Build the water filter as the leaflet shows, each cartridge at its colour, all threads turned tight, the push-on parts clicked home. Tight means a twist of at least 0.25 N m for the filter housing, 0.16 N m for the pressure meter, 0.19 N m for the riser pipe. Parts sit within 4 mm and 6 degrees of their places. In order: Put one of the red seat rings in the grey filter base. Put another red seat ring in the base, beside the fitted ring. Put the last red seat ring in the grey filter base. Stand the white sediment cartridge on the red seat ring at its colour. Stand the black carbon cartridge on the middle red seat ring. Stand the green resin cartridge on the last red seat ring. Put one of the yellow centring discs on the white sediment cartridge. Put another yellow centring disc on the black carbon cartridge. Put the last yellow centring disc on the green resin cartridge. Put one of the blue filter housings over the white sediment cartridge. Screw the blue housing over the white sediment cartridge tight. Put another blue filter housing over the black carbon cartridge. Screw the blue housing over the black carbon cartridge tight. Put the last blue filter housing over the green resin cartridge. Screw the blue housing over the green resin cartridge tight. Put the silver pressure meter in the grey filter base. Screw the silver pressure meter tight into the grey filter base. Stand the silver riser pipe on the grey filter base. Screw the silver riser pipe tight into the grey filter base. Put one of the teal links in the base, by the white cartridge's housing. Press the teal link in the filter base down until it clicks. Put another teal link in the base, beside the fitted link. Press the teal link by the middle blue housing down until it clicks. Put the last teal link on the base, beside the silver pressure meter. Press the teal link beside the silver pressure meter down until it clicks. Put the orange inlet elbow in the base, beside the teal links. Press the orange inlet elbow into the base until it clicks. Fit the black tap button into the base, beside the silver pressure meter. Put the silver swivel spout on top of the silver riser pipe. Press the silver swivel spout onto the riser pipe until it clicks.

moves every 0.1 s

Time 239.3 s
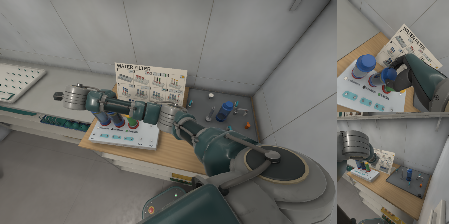C556 R426630345503600500512500599032t519524624i524571626m507572626r490543556l478542551e503602313 E473556

Rt495514496
R502499498500500500500
hold
R502499498
hold
Rt496510498i499492498m500492498
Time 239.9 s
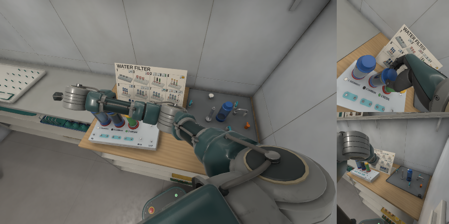C556 R425630345503600500512500599032t518524624i524570626m507572626r490543556l478542551e503602313 E473556

R504500496499500499500t499502500i500498500m500498500
R505501495t500499500i500501500m500501500
R505501495499501499500t500499500i499501500m500501500
R503501497499495499500t499498500i499501500m500501500
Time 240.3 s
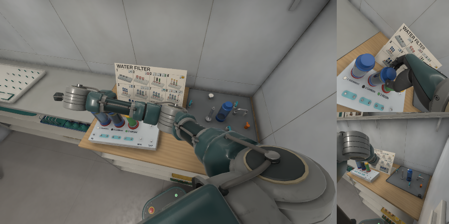C556 R426630345503600499512500599037t519523624i525575627m507574627r490543556l478542551e503603313 E473556

R500501499499475501500t500497500i499500500m500502500
R498501500499456502500t499493500i499505499m500506499r500499502l500499501
R498500501500447503500t498493500i499506498m500507498r500500504l500498505e547498519
R498499501500445502500i500505499m500504499r500499504l500499504
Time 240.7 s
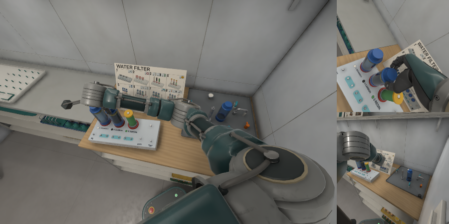C555 R425630345502600500464501593047t518517624i524579626m507579626r490542558l478540552e515603318 E473556

R499499500499445501500t498497500i500501500r500497504l501498504
R499499498499445501500i500499500m499499500r500497504l501499504
R500499498499445501500t499499500i500498500r500499505l501499504
R500498498499445501500t499500500l500501503
